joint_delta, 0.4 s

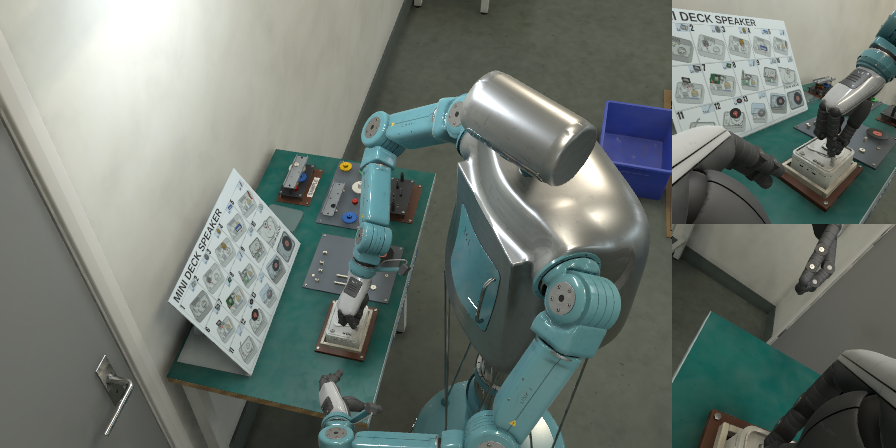R joints 38 48 -80 118 18 -50 44, 349 -121 884, 0 0 -100, 78 62 0, 0, tips 15 41 124, 17 52 126, 7 44 69. L joints 37 22 -37 67 94 -82 -28, 398 85 938, -64 -37 -67, -50 86 0, 96, tips 15 12 123, 21 -106 124, 4 -106 125. Torso joints 428. Base. Camera 556 856 2367, -12 -65 -75, -97 25 -6

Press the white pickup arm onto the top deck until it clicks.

R510508503519511488494500t500496499i500504499m500500502 B500500500
